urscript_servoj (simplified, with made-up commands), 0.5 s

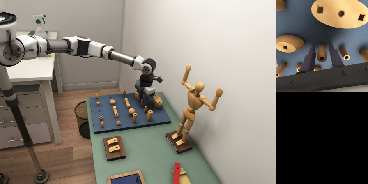R joints -54 76 91 83 104 87 119, 805 116 810, 0 0 -100, 52 -85 0, 34. Torso joints 665. Base. Camera 600 -674 1457, 17 80 -58, 99 -13 11
servoj([-0.9422, 1.3330, 1.5933, 1.4469, 1.8077, 1.5170, 2.0783])
rq_move(177)
set_torso([0.665])
set_base([0.000, 0.000, 0.0000])

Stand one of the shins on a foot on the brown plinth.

rq_move(255)
